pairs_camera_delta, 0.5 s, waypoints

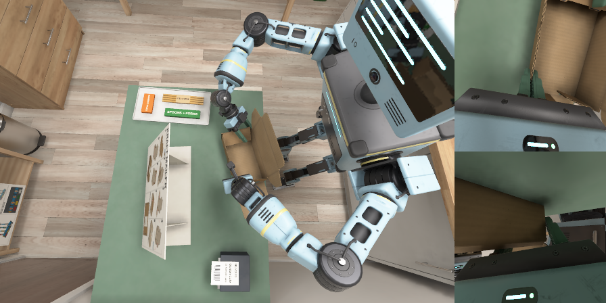R 95 -78 946, 59 68 45, 50 -74 45, 59. L 27 113 882, -15 -10 98, 97 -21 13, 3. Base. Camera 1770, 5 -28 -96

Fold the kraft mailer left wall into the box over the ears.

R: position x=-7 y=-4 z=+3 rotation rx=+3.8 ry=-4.5 rz=-9.9 grip=-1 | L: position x=+2 y=+1 z=+6 rotation rx=-0.3 ry=+1.2 rz=+1.5 grip=-2 | base forward=+0 left=+0 turn_left=+0.0
